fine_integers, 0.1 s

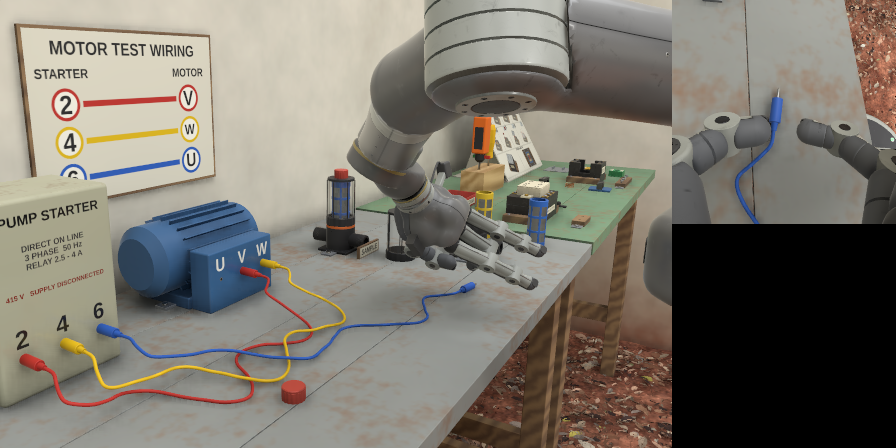R 484 -97 51, -12 -67 -73, -99 0 16, 21, tips 0 -23 158, 30 122 159, 0 21 160, -30 125 157. Base. Camera 21 794 372, 62 -75 -25, -77 -64 1
48416,-9709,5131,17961,-16881,5318,2057,0,-2313,15825,3034,12208,15937,0,2074,16031,-3034,12475,15689,0,0,0

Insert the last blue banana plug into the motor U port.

48476,-10934,3058,17497,-17274,5100,2078,0,-2301,15830,3034,12542,15609,0,2092,16048,-3034,12481,15682,-9,0,5
